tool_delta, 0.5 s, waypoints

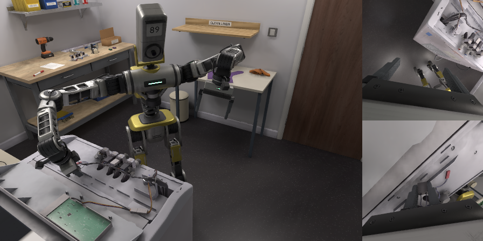R -439 696 758, 12 91 39, -55 -27 79, 23. L 116 488 872, -23 96 -17, -96 -20 20, 110. Base. Camera 726, -1 52 86, 100 2 0

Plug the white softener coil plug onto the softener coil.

R486504495500476471493 L500500500 B500500500
